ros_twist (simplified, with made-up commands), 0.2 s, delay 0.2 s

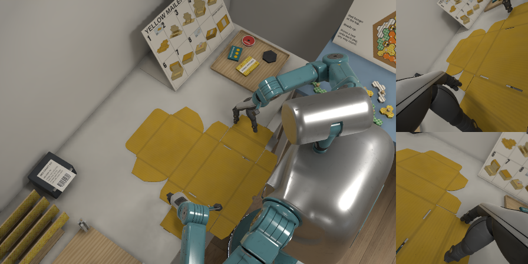R 362 -171 846, -32 27 -91, 93 -10 -35, 80, tips 15 3 126, 21 96 127, 4 100 126. L 355 255 864, -8 6 -99, -93 35 10, 96, tips 15 12 123, 21 -106 124, 3 -104 126. Base. Camera 53 636 2365, 26 -39 -88, -82 -57 1

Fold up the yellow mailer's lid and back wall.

right_twist: {linear: {x: 0.116, y: 0.006, z: 0.026}, angular: {x: 0.88, y: 0.67, z: -0.66}}
right_gripper: {position: 0.086}
right_thumb: {thumb_x: 0.000, thumb_y: -0.013, thumb_z: -0.007}
right_index: {index_x: -0.001, index_y: 0.014, index_z: -0.005}
right_middle: {middle_x: 0.000, middle_y: -0.018, middle_z: -0.003}
left_twist: {linear: {x: -0.011, y: -0.201, z: -0.003}, angular: {x: 0.04, y: -0.29, z: -1.32}}
left_gripper: {position: 0.096}
left_thumb: {thumb_x: 0.000, thumb_y: 0.000, thumb_z: 0.000}
left_index: {index_x: 0.000, index_y: 0.000, index_z: 0.000}
left_middle: {middle_x: 0.000, middle_y: 0.000, middle_z: 0.000}
cmd_vel: {linear: {x: 0.000, y: 0.000}, angular: {z: 0.00}}
